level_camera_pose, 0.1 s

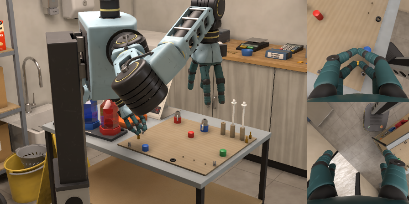R 132 355 1088, 0 100 0, -25 0 97, 112, tips 19 -66 131, 19 66 131, -19 66 131, -19 -66 131. L -64 751 1771, 54 82 -19, -34 0 -94, 0, tips 18 5 131, 19 -8 131, -19 -9 132, -19 9 132. Base. Camera 839, 0 33 94, 100 1 0
R533589522500600500475500597112t500500500i500500500m500500500r500500500 L484688693554582481466500406000t500500500i500500500m500500500r500500500 B500500500

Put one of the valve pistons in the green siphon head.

L475677698556582489480500402000t500497499i500504499m500506498r500494498
